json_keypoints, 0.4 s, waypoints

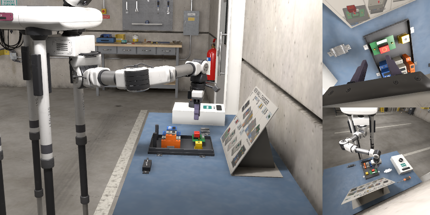R 724 122 135, -1 0 -100, 9 -100 0, 53. Base. Camera 1006 -1517 584, -26 94 -24, 96 27 1
{"arm": {"points": [725.6, 123.0, 254.5, 721.2, 158.5, 134.4, 727.5, 86.2, 134.7]}, "base": [0.0, 0.0, 0.000]}

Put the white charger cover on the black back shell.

{"arm": {"points": [696.4, 242.0, 273.9, 709.5, 279.9, 154.0, 680.5, 205.8, 153.8]}}
